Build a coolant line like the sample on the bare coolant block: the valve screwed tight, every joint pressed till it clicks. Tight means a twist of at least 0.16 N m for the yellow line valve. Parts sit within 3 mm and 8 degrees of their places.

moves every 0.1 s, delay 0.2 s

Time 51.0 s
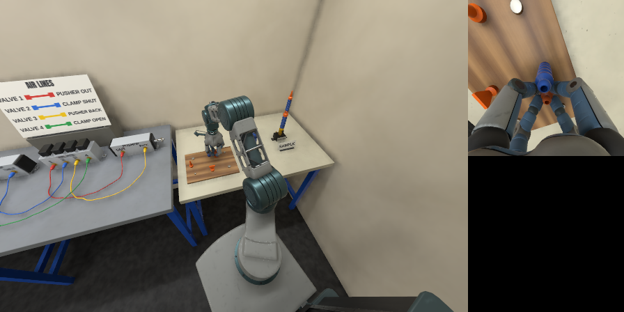C548 R473675415500600500580500560017t500485658i517500658m500520658r483500659e502572361

R500486500r540500467
R500483500t500526482
R500483500
R500490500
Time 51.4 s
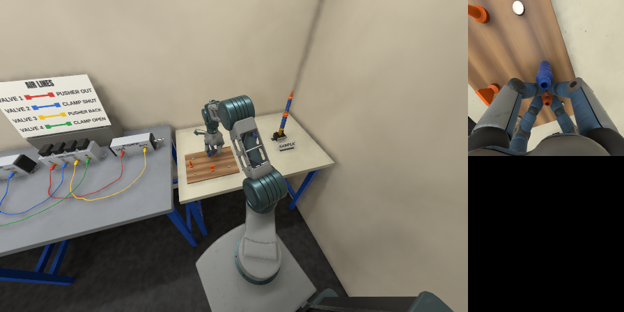C548 R473671415500600500580500560014t500486656i516500657m500519657r484500657e503570360

R500496500
hold
hold
R502491500e505499498
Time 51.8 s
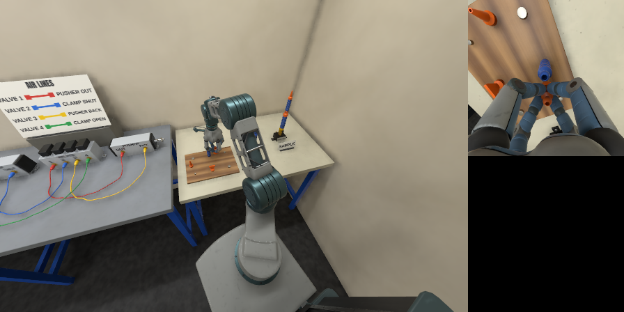C548 R473668415500600500580500560014t500486656i516500657m500519657r484500657e504569359

R505480501500502500500
R515469502500504500500
R525463502499506500500
R534462503499507500500
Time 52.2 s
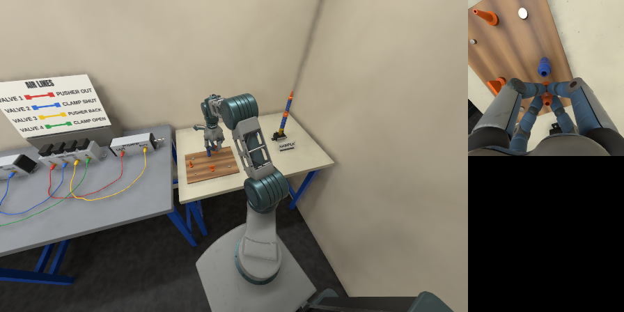C548 R474662415500600500581500559014t500486656i516500657m500519657r484500657e507567356

R540464504500508500500
R542466504500508500500
R544468504500508500500
R544469504499508500500
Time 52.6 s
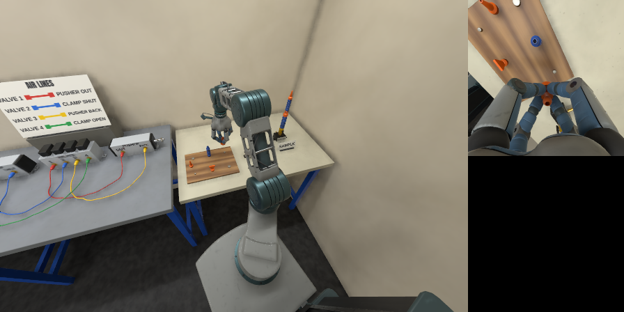C548 R489646417500600500587500550014t500486656i516500657m500519657r484500657e517561351

R544469504499507500500
R544469504500507499500
R544470504500508499500
R544472504499509500500e520501500
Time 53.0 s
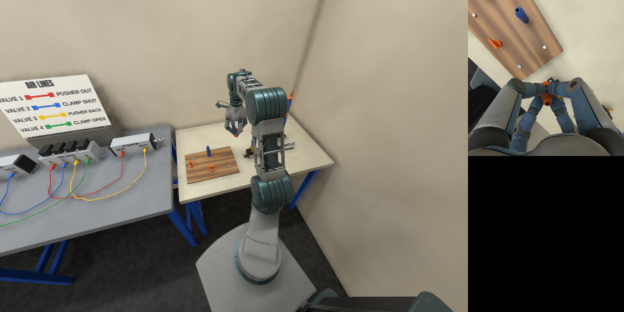C548 R508632418499600500592501540014t500486656i516500657m500519657r484500657e526559348

R542476504499508500500t500525483i460501467m500458467r541501467e520502502
R533488503500507500500
R519500502500505500500
R508504501500503499500
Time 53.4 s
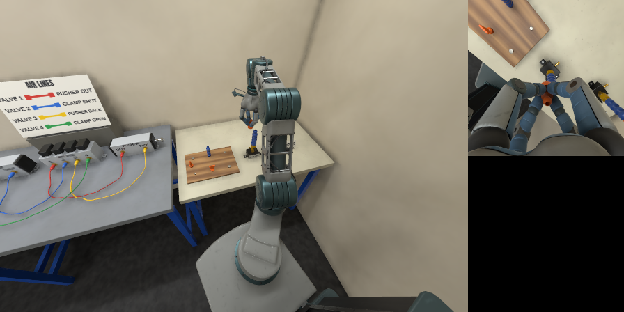C548 R525622420499600500596501529014t500486656i516500657m500519657r484500657e532559348

hold
Ri460501467r541501467
Rt500525484i460501467r541501467
Ri460501467r541501467
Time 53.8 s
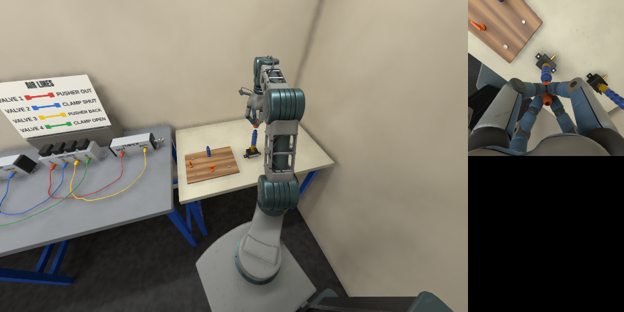C548 R530622420500600500597500525014t500486656i516500657m500519657r484500657e535559348

Ri460501467r541501467
R499503500i460501467r541501467
R499510500i460501467r541501467
R499515500i460501467r541501467
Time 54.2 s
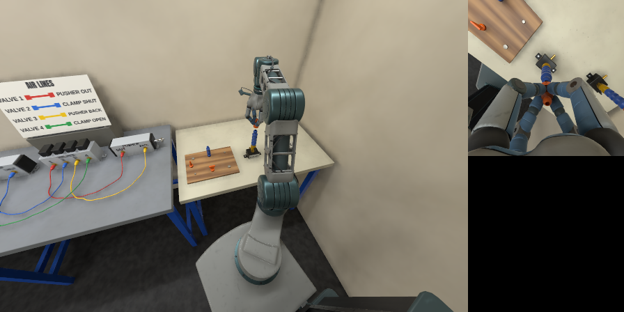C548 R530622420500600500597500525014t500486656i516500657m500519657r484500657e534559348

R500515500i459502467r541502467
R500513500i459502467r541502467
R500512500i459502467r541502466
R500512500i459502467r541502466
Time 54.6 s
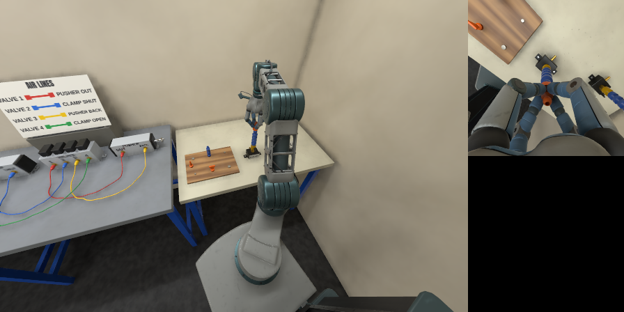C548 R530628420500600500597500525014t500486656i516500657m500519657r484500657e534559348

R500511500i459502467r541502466
R499511500i459502466r541502466
R499513500i459502466r541502466
R500515500t500527482i460500468m500459469r540500468
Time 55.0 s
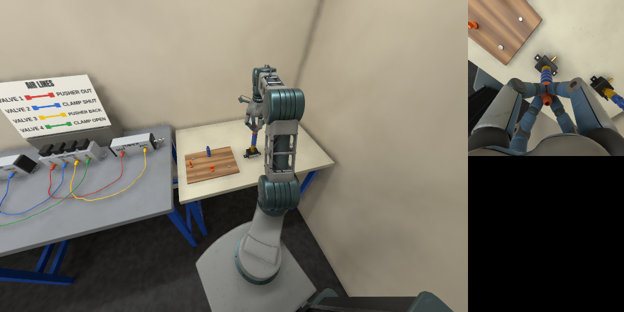C548 R530632420500600500597500525014t500486656i516500657m500519657r484500657e535559349

hold
hold
hold
R500510500
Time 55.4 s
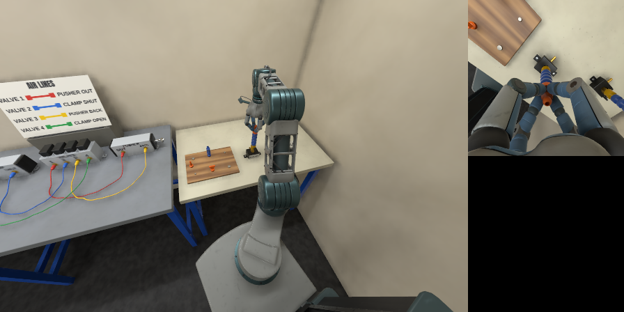C548 R530632421501600501597499525014t500486656i516500657m500519657r484500657e534559349

R500505500
R500501501
R499498500
R499497500
hold
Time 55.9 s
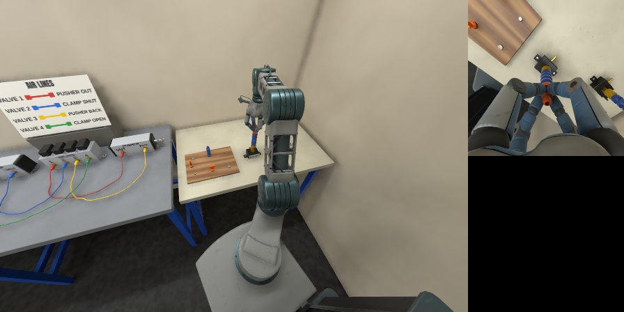C548 R530632420501600500597499525014t500486656i516500657m500519657r484500657e534559349

R500497500500500501500
hold
hold
R499498500t500521487i468500478m500467479r532500478
